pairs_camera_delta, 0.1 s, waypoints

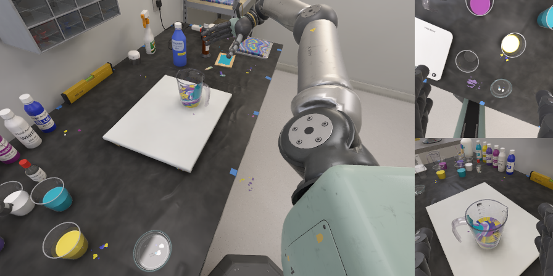R 40 -349 777, -77 63 -5, -57 -65 51, 126, tips 0 -75 145, 23 74 147, 0 74 147, -23 74 147. L -298 157 244, -5 65 76, 2 -76 65, 126, tips 0 76 145, 23 -74 147, 0 -74 147, -23 -74 147. Camera 627, 5 -65 -76

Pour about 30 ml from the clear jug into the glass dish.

R: position x=-5 y=+14 z=+13 rotation rx=+0.7 ry=-0.4 rz=+0.0 index index_x=+0 index_y=+0 index_z=+0 middle middle_x=+0 middle_y=+0 middle_z=+0 ring ring_x=+0 ring_y=+0 ring_z=+0 | L: position x=+0 y=+0 z=+0 rotation rx=+0.1 ry=+0.0 rz=+0.0
